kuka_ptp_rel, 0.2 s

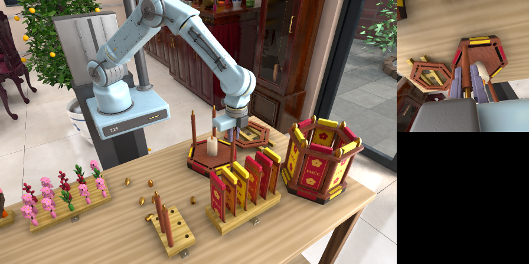R joints -29 48 -3 83 -13 57 11, 589 275 144, 0 0 -100, -1 -100 0, 13. Torso joints 525. Camera 1103 -141 615, -72 39 -57, 50 87 -4

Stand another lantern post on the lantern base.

PTP_REL {A1 -0.21, A2 -1.87, A3 -0.22, A4 0.16, A5 -0.67, A6 1.92, A7 -0.45}
GRIP(23.2)
